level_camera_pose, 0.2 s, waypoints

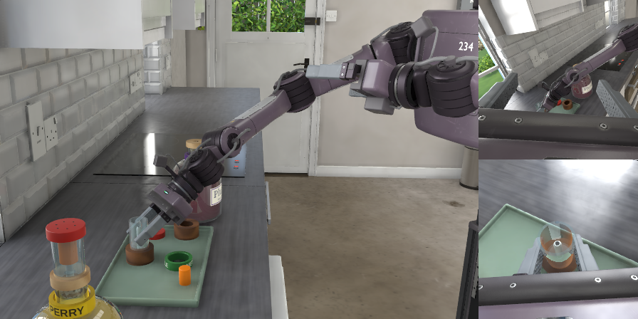R -213 470 1013, -68 61 -40, -51 0 86, 39. L 165 119 874, -65 7 75, 73 34 60, 110. Camera 1441, 0 28 96, 100 -1 0
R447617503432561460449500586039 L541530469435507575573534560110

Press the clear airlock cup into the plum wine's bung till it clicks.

R447615503432561460449500586025
